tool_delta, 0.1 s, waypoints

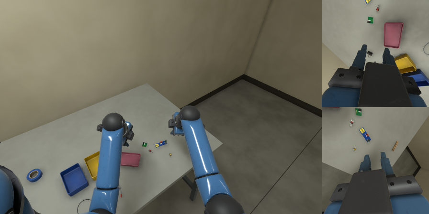R 62 643 567, -19 86 46, 1 -47 88, 29. L -157 665 523, 6 92 39, -33 39 -86, 44. Camera 836, 0 66 75, 100 0 0

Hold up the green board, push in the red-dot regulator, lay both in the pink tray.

R522527506491504517500 L532446485513499485500
